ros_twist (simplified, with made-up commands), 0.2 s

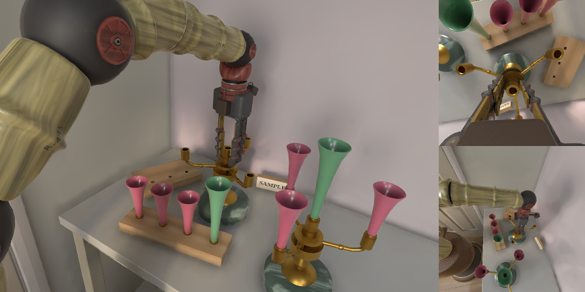R 662 27 189, 0 0 -100, 15 99 0, 40. Base. Camera 40 -288 579, 77 43 -47, 51 -86 7

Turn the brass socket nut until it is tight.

twist: {linear: {x: 0.001, y: -0.001, z: 0.002}, angular: {x: 0.04, y: 0.01, z: -0.02}}
gripper: {position: 0.024}
cmd_vel: {linear: {x: 0.000, y: 0.000}, angular: {z: 0.00}}
